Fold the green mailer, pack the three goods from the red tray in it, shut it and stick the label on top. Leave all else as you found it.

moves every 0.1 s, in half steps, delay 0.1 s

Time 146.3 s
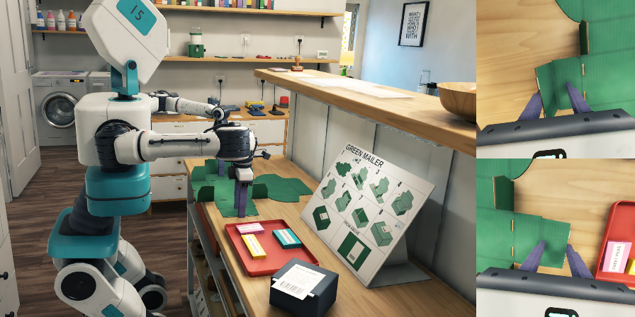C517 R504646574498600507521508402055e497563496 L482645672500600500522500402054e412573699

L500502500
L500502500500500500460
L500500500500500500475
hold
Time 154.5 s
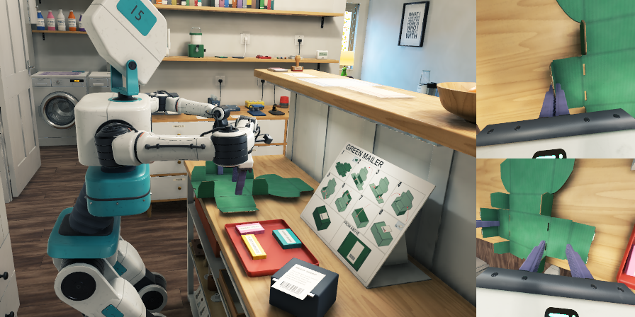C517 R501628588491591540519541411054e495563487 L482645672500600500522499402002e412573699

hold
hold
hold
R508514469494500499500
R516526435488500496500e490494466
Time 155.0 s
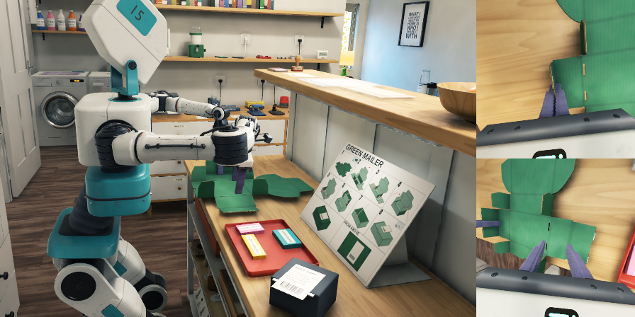C517 R501628588491591540519541411054e495563487 L482645672500600500522499402002e412573699

R516534425486500497500
R515538434485500498500
R510554456487500499500
R504562481492500498500
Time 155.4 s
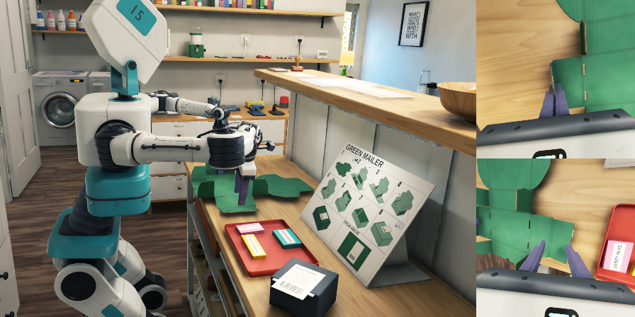C517 R504634574493595531520531407054e493563480 L482645672500600500522500402002e412574699

R499544503
R497516518
R497502521
R495496518
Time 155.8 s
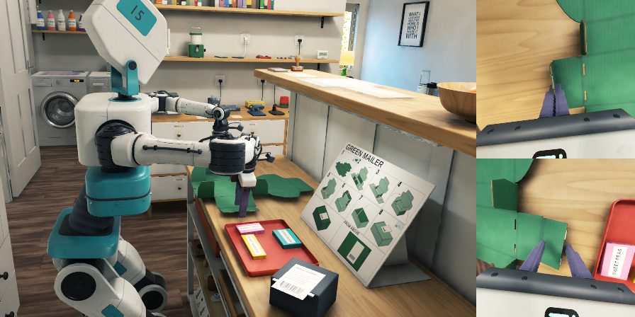C517 R504643573494596527520528406054e494567482 L482645672500600500522500402002e412573699

R497480514507500500500
R496464517514500503500
R495460522517500504500e495494484
R494464528515500505500e497494492
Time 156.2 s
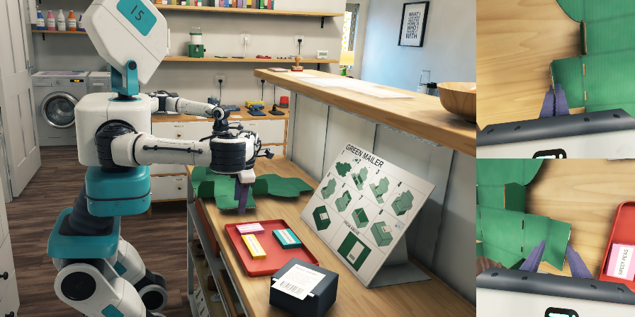C517 R503639577493595532520532408054e494567482 L482645672500600500522500402002e412573699

R493468530511500502500e500490504
R493474533
R492480536494500499500
R494490535486500497500
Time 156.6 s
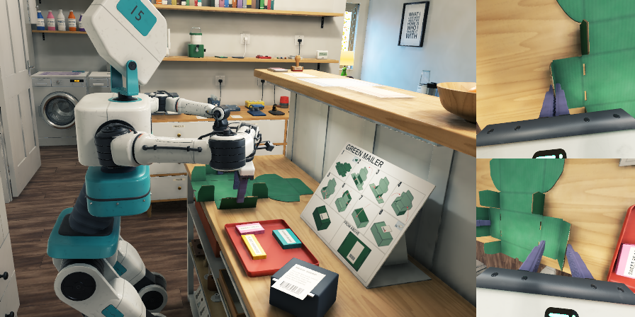C517 R502632583492592539519540410054e494564483 L482645673500600500522500402002e412574699

R496504527481500496500
R496518517478500495500
R498530508481500496500
R501542502483500496500
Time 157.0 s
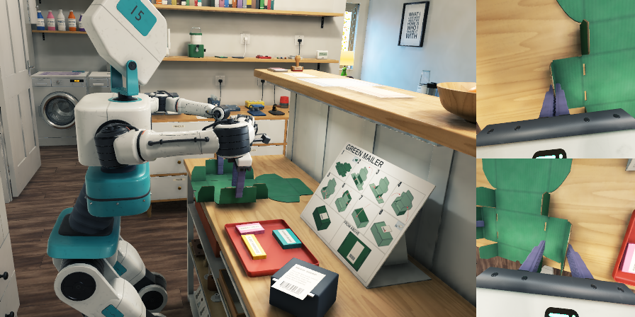C517 R501632588494597525520526406055e497560497 L482645673500600500522500402002e412574699

R502546492481500496500
R503544486477500493500
R505538482477500493500
R504530481478500495500
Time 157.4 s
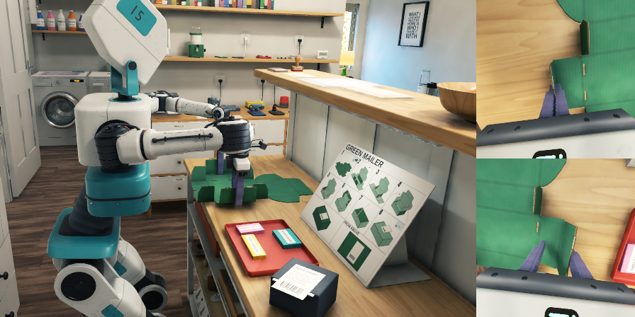C517 R501641587498599510521510403054e497561507 L482645673500600500522500402002e412574699

R503516486
hold
R501504494497500499500
hold
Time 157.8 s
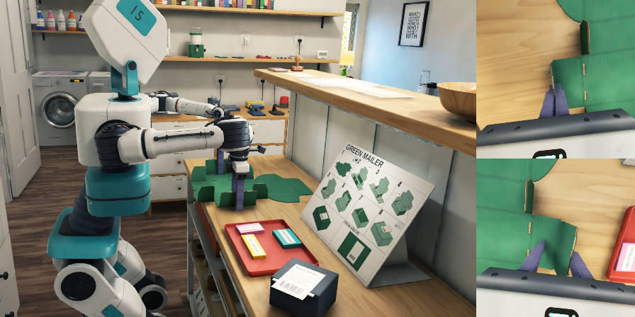C517 R501645585500600501521501402055e497561511 L482645672500600500522500402002e412574699

hold
hold
R501502497497500499460
R501502497497500499460
R501502497498500501460
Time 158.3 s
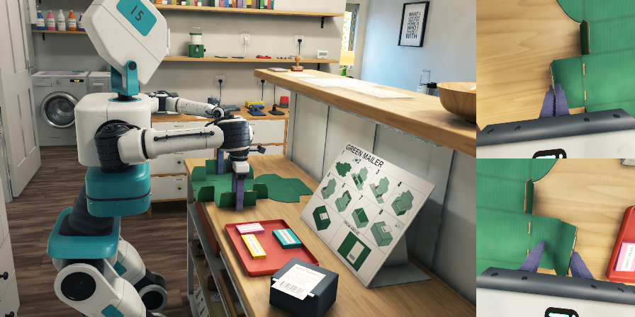C517 R501645585500600500521500402055e497561511 L482645672500600500522500402002e412574699

hold
R500502500500500500468
R500502500499500498500
hold
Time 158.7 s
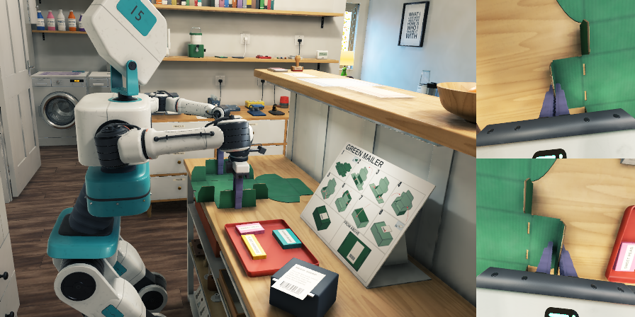C517 R502645584500600501521501402015e497562511 L482645672500600500522500402002e412574699

R499500503
hold
R499500506
hold
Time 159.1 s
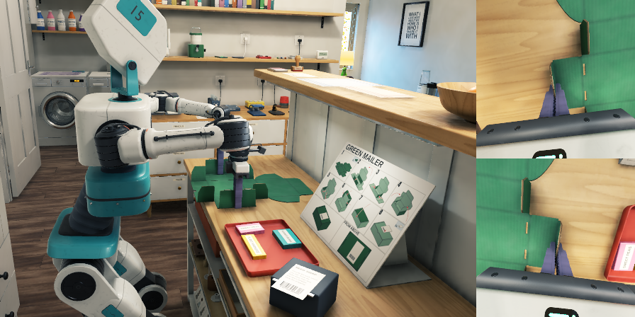C517 R502645584500600499521499402004e497561511 L482645673500600500522500402002e412574699

hold
hold
hold
hold
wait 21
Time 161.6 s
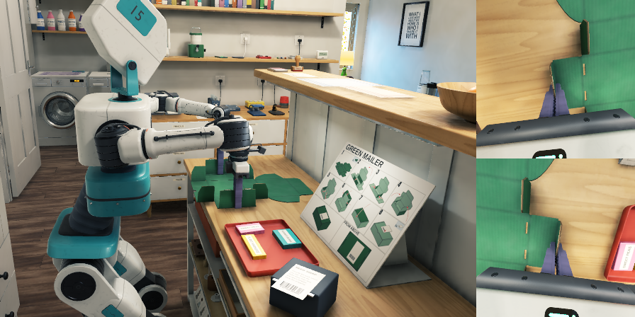C517 R502645584500600499521499402004e497561511 L482645673500600500522500402002e412574699

hold
hold
hold
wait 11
R498500508494500499500 L502502492508502502500
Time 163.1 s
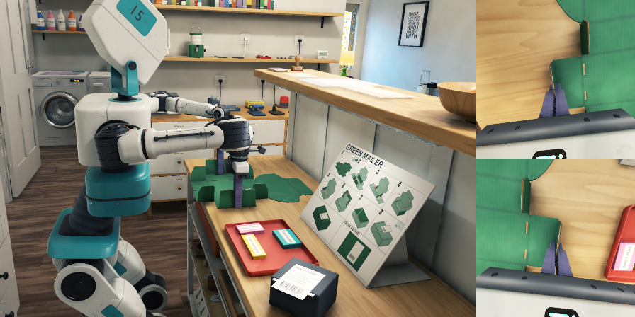C517 R502645584500600499521499402004e497561511 L482645673500600500522500402002e412574699

R498498511479500497500e490486563 L504500483522502505500
R497496514470500493500 L507498477530502507500
R494496520469500492500 L507498474530502507500
R493498526471500492500 L508498471529502508500
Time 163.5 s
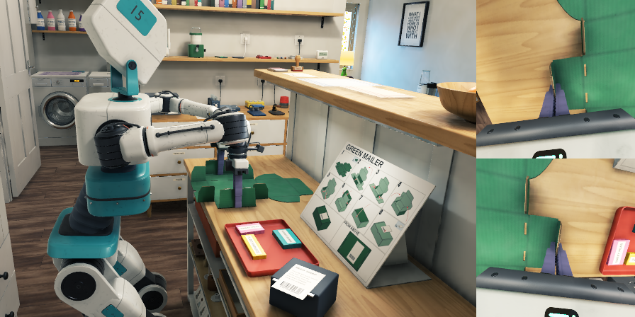C517 R502645584503598483521482404004e495559523 L482645672496598518522518404002e419573697

R492500531472500494500 L509498466526502507500
R492500529 L508500471
R493500519521500503500 L505500482481502496500
R493488512540500507500 L504500491460502493500
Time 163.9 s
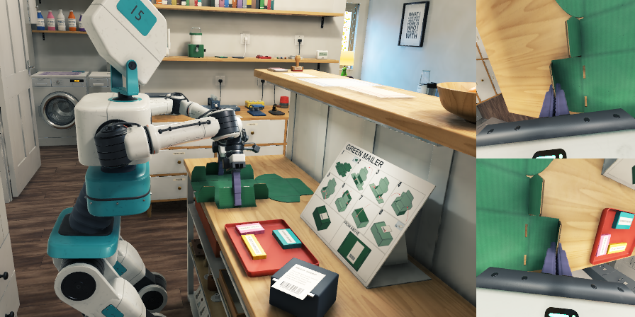C517 R502644584508591459519458411002e489561541 L483644671491591540520541411002e431573691

R494464509544500510500e529466401 L501500497457502492500
R495446518541500509500 L498502501460500493500
R493436533539500509500 L500502500462500493500
R489440550529500505500 L501502497472500494500
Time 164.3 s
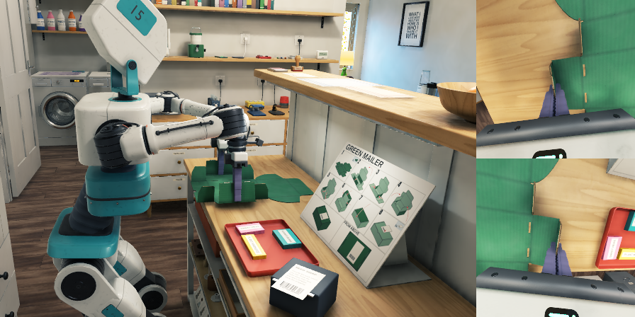C517 R501638585502599487521486403002e495556521 L483645671497599513521513403002e418573697

R486450564 L502502496486500497500
R486466568
R487484565
R489496550504500500500
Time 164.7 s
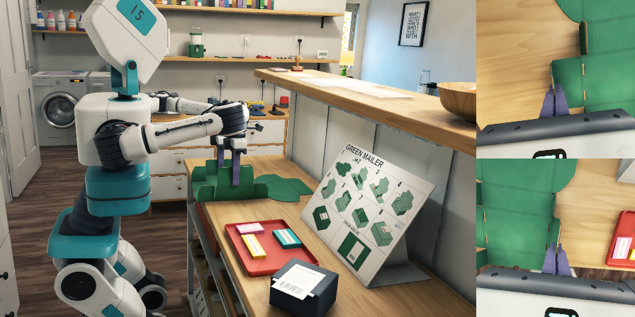C517 R499627597500600498521498402002e494553524 L483645672500600501521501402002e413574699

R494500528 L501500497
R503504486e504492481 L500494496
R515512438 L501482494
R522530415 L502462489
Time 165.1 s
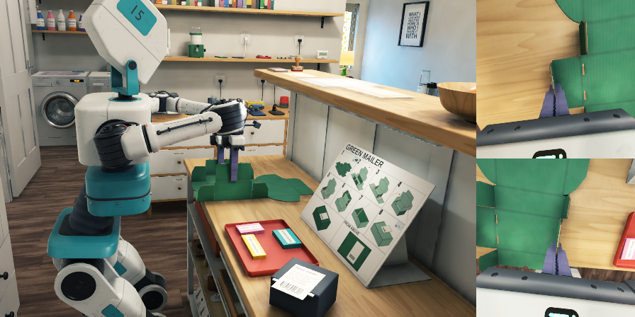C517 R497627602500600499521499402002e493553528 L483644671500600500521500402002e413574699

R520562421 L505444478
R512566445 L509438461
R503542479 L514442444e533478488
L516456433e539476487
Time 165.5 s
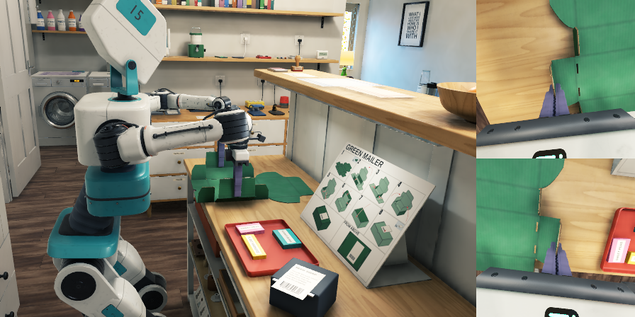C517 R501637585500600500521500402002e496557512 L483634667500600501522501402002e415571698

L516474428e542484485
L512490438e540498484
L510498456e527504490
R498490511 L502506499e496502500
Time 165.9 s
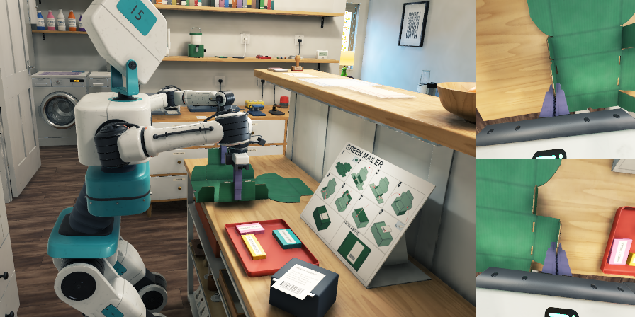C517 R501638585500600500521500402002e496557511 L487627653500600501521501402002e425568695

R495468522e495488518 L488510555
R496464524e494482520 L485506569
R497478514 L491504539
R498498501
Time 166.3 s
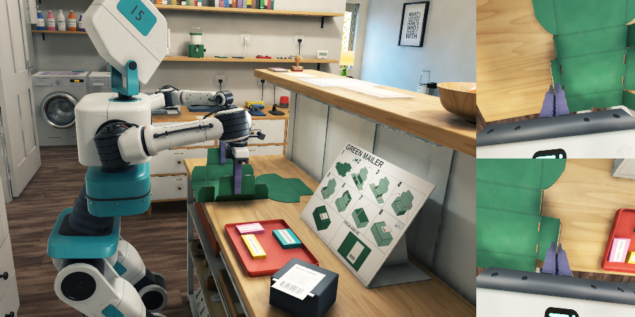C517 R501633589500600500521500402002e496555514 L485628660500600499521499402002e419568697

hold
hold
R499500503500500500540 L498500501500500500540
R500500500500500500540 L500500500500500500540
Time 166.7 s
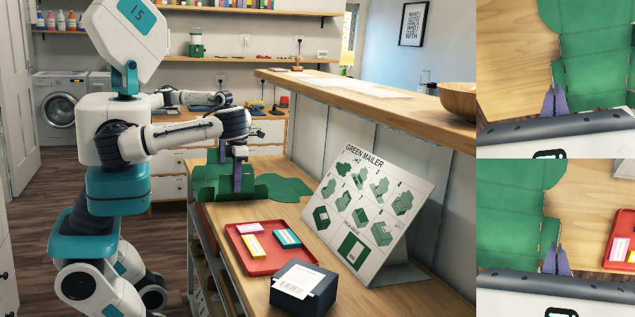C517 R500632589500600500521500402002e496554514 L485628661500600500521500402002e419568697

R500500500500500500540 L500500500500500500540
R500500500500500500540 L500500500500500500540
R500500500500500500538 L500500500500500500540
L500500500500500500528
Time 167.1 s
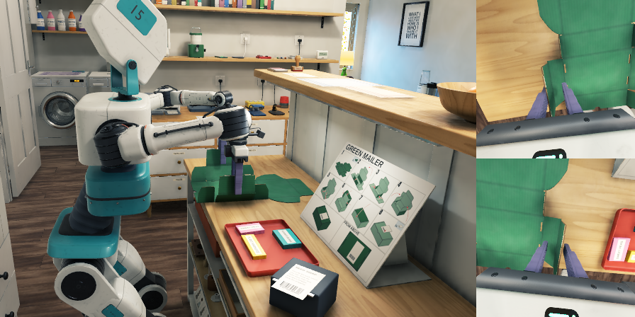C517 R500632589500600500521500402042e496554514 L485628661500600500521500402042e419568697

hold
hold
hold
hold
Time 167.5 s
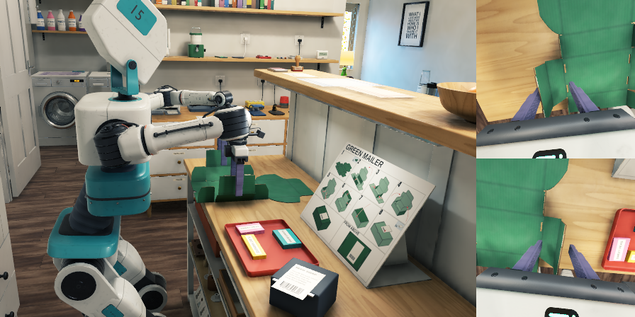C517 R500632589500600500521500402070e496554514 L485628661500600500521500402070e419568697

R500480500 L500482500
R500442500 L500452500
R502414499 L500432500
R500408500 L500428500
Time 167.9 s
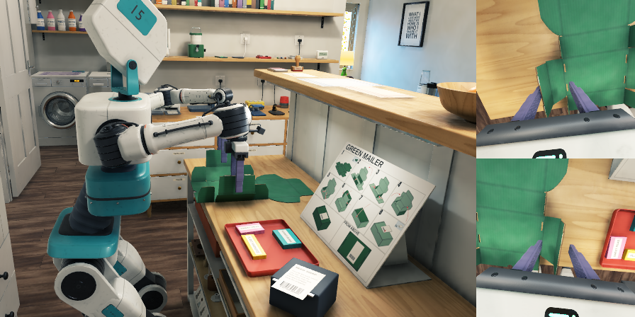C517 R500627589500600500521500402070e495552514 L485623661500600500521500402070e419566697

R500430500e488464503 L500446500
R500468500 L500474500
hold
hold
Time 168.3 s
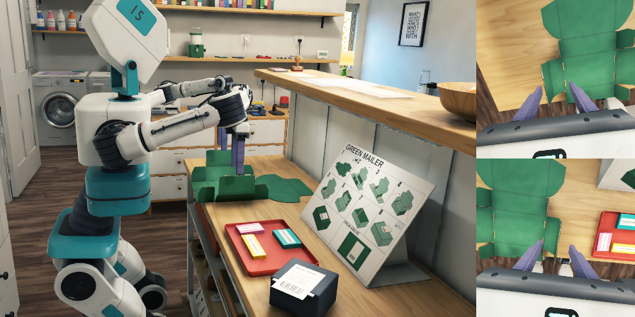C517 R501612589500600500521500402070e493545514 L485612661500600500521500402070e421563696

hold
hold
R491508539514500503460 L531504504496500500460
R485514576528500506460 L561508506493500500460
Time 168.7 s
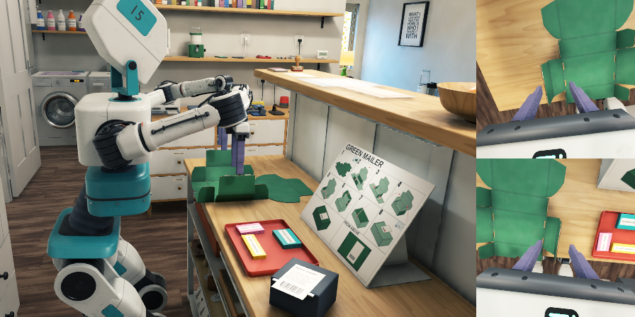C517 R500612590500600501521501402070e493545514 L486612661500600500521500402070e421563696

R487518584533500507460 L571510507492500498460
R488518579533500507460e510534501 L571506507493500497500
R487522584534500509460e509538506 L571506507492500495500
R489526595536500508470e508546516 L571512507492500495460
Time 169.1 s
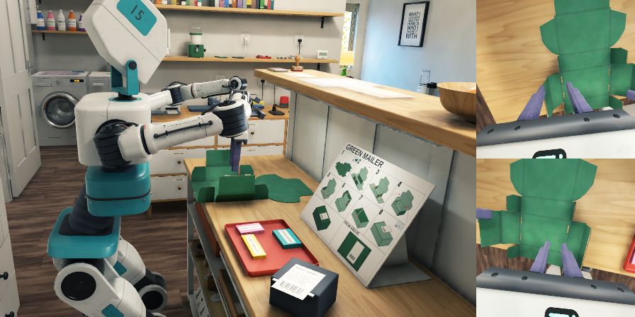C517 R497616608494597525520526406030e495552516 L501614663501600493521493402045e430564692

R491528598535500506500e506552520 L567524505492500495466
R489528595535500506500e503550524 L562532501492500495500
R483532589530500507500 L557542499491500496500
R478538585527500504500 L553548497491500496500
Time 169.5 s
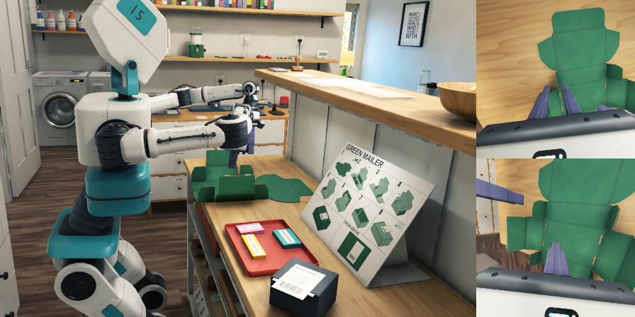C517 R495623629489587548518550415000e496562520 L515619664502599486521486403024e440565686

R471544580527500504500 L548554493492500495500
R470548572527500504500 L542556492492500495500
R475564554518500503500 L528562492
R485576536510500501500e488552522 L513562491
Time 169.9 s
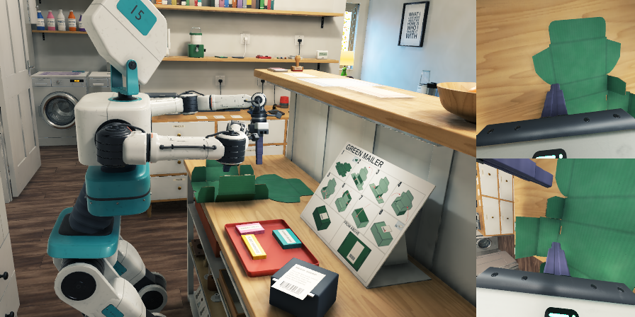C517 R489633645486576563516565426000e495575527 L525631662504598480521479404000e447571680

R492562517e491534513 L504538495
R498540504 L502512499
R500526500
R500520500
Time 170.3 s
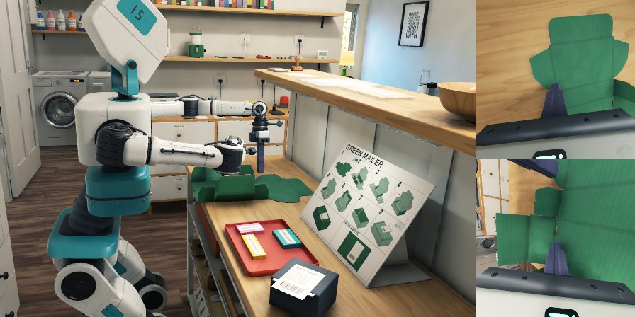C517 R487644649486574566516567428000e493583530 L526638661505598480521479404000e448575679

R501518497
R501518497
hold
hold
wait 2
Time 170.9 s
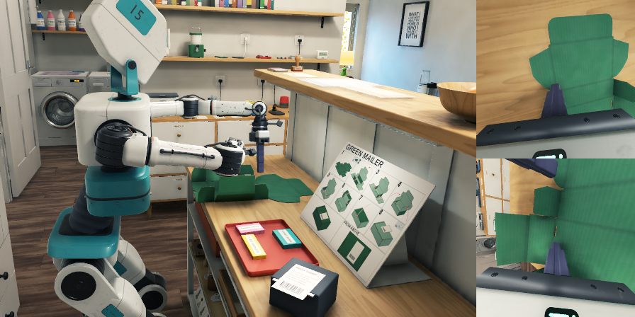C517 R487645649486573567516568429000e493585530 L526638661505598480521479404000e448575679

hold
L502502503
hold
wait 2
L487502499
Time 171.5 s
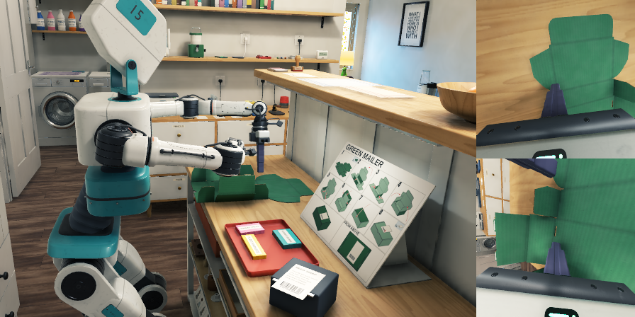C517 R487645649486573567516568429000e493585530 L526638661505598480521479404000e448575679

L475504497
L476504499498498501500
L482502497
L485492498
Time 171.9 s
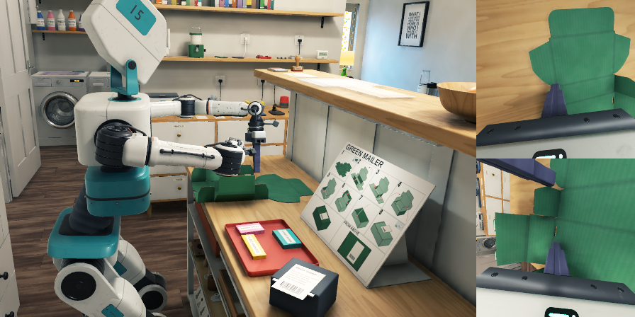C517 R487645649486573567516568429000e493585530 L522639661505598480521479405000e444575682

L482482497
L473476496
L468474494
L461478491
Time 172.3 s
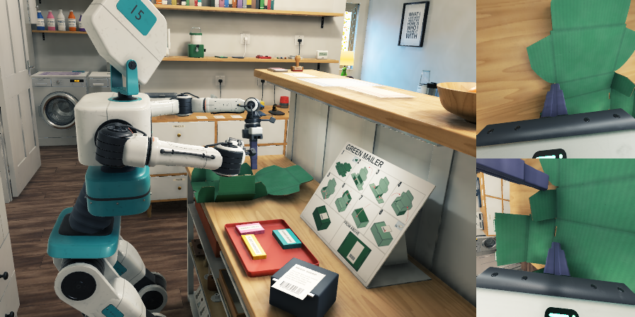C517 R487645649485573567516568429000e493585530 L518634660506598480521479405000e441574685

L457482492499502503500
L454488491502502496500
L452494492502500489500
L452502492504500483500
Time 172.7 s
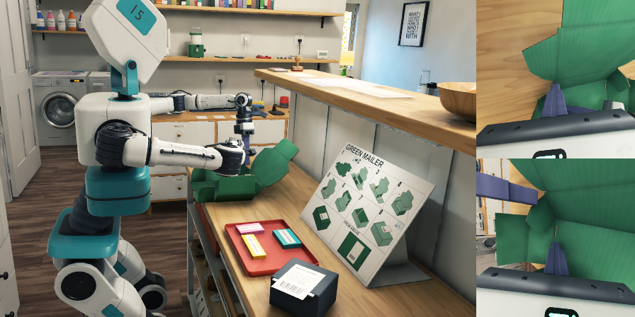C517 R487645649485573567516568429000e493585530 L510629658510598481520479404000e433572690

L458508494504500481500
L466512495504500483500
L479514497502500492500
L516508506498500511500
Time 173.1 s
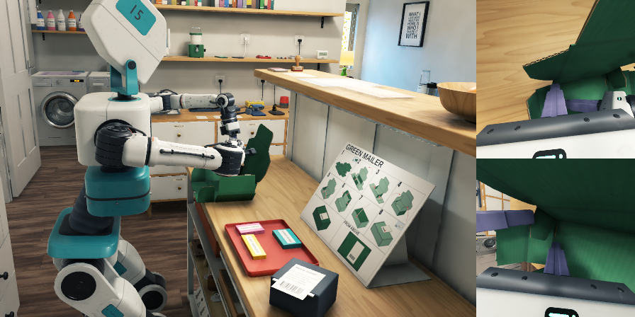C517 R487645649486573567516568429000e493585530 L502629656525595484517480404000e418573697

L552504514494500528500
L566514515494502532500
L562524512495502525500
Re498506504 L560524512497500514500e573496451
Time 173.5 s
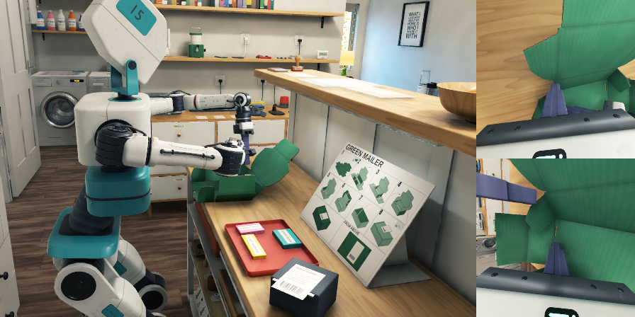C517 R487645649485573567516568429000e493585530 L513630659508598481520479404000e432573691

L550512515
L506472527514500503500
L453440535524500504500
L414450517519500507500
